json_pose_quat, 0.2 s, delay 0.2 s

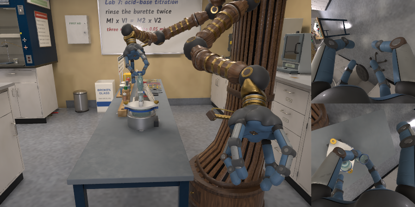R 660 177 339, -20 52 -83, 94 35 0, 21, tips 0 -20 178, 116 0 177, -1 20 178, -116 0 177. L 440 1034 218, 30 68 -67, 54 -70 -46, 70, tips 0 45 179, 45 0 179, 0 -45 179, -45 0 179. Base. Camera 707 1437 522, -11 -95 -28, -99 11 -1
{"right": {"position": [0.660, 0.177, 0.339], "rotation": [0.240, -0.546, -0.786, -0.165], "gripper": 0.021, "thumb": [0.000, -0.020, 0.178], "index": [0.116, 0.000, 0.177], "middle": [-0.001, 0.020, 0.178], "ring": [-0.116, 0.000, 0.177]}, "left": {"position": [0.440, 1.034, 0.218], "rotation": [0.322, -0.888, -0.215, -0.248], "gripper": 0.070, "thumb": [0.000, 0.045, 0.179], "index": [0.045, 0.000, 0.179], "middle": [0.000, -0.045, 0.179], "ring": [-0.045, 0.000, 0.179]}, "base": [0.000, 0.000, 0.000]}

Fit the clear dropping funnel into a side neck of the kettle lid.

{"right": {"position": [0.659, 0.177, 0.328], "rotation": [0.239, -0.546, -0.786, -0.166], "gripper": 0.007, "thumb": [0.000, -0.009, 0.172], "middle": [-0.001, 0.003, 0.168]}, "left": {"position": [0.439, 1.034, 0.218]}}
